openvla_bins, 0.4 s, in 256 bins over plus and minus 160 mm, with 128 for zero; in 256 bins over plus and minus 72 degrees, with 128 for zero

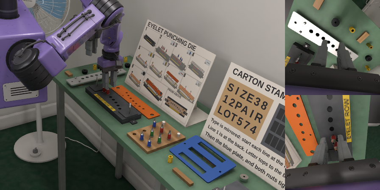R -137 -44 1755, -8 87 49, -81 23 -53, 26. L -229 -195 1912, -8 87 49, 48 -40 79, 26. Base. Camera 902, 8 -87 -49

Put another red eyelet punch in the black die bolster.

175 148 79 128 128 128 86 128 128 128 128 128 128 70 128 128 128
